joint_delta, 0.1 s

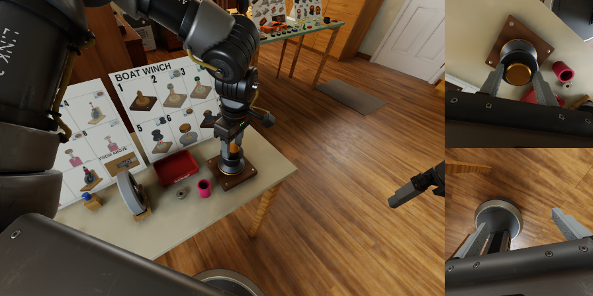R joints 127 52 -107 134 -84 25 170, 392 -324 939, 0 0 -100, 0 -100 0, 110. L joints 128 9 -127 112 -49 25 -101, 474 106 893, 0 0 -100, -94 34 0, 51. Torso joints 594. Base. Head 18 48. Camera 125 24 1288, 64 21 -74, 31 -95 0

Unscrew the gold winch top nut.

R502499501499499503500500 L500502503500496500211500 T498 B500500500 E500500
